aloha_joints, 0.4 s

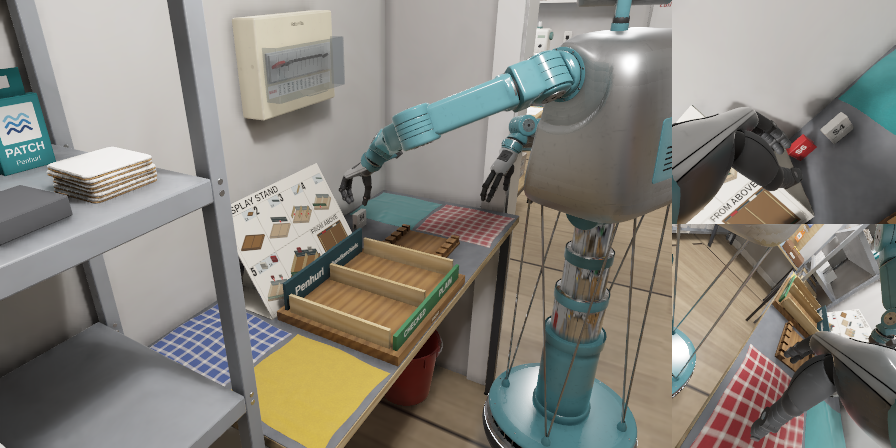R joints 33 17 -63 104 53 -68 -42, 310 46 133, 14 3 -99, -24 97 0, 96, tips 15 -12 123, 21 106 124, 4 106 125. L joints 54 63 -76 87 36 -50 71, 508 444 141, -1 0 -100, -90 -43 1, 34, tips 14 -22 124, 21 -71 126, 4 -71 125. Torso joints 442. Base. Camera -732 1231 742, 79 -45 -42, -51 -86 -4
[0.940, 1.101, -1.331, 1.526, 0.624, -0.875, 1.240, 0.35, 0.014, -0.022, 0.124, 0.021, -0.071, 0.126, 0.004, -0.071, 0.125, 0.577, 0.301, -1.097, 1.819, 0.923, -1.192, -0.730, 1.00, 0.015, -0.012, 0.123, 0.021, 0.106, 0.124, 0.004, 0.106, 0.125, 0.442, 0.000, 0.000, 0.000]

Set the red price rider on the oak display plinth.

[0.960, 0.956, -1.330, 1.219, 0.697, -0.751, 1.092, 0.35, 0.015, -0.022, 0.124, 0.021, -0.071, 0.126, 0.004, -0.071, 0.125, 0.577, 0.301, -1.097, 1.818, 0.924, -1.192, -0.731, 1.00, 0.015, -0.012, 0.123, 0.021, 0.106, 0.124, 0.004, 0.106, 0.125, 0.442, 0.000, 0.000, 0.000]
